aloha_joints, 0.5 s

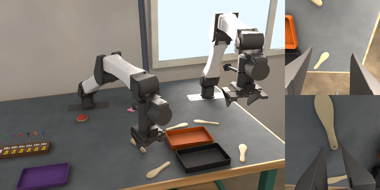R joints 29 60 36 83 91 8, 460 -73 846, 3 -1 -100, -36 93 -2, 31. L joints 1 24 73 82 91 -2, 398 298 948, 1 2 -100, 5 100 2, 75. Camera 1249 -126 1405, -91 7 -42, 10 99 -4
[0.020, 0.427, 1.274, 1.432, 1.589, -0.034, 1.00, 0.511, 1.045, 0.632, 1.445, 1.593, 0.138, 0.42]

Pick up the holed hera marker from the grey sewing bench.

[0.020, 0.427, 1.274, 1.432, 1.589, -0.034, 1.00, 0.512, 1.040, 0.697, 1.390, 1.592, 0.136, 0.42]
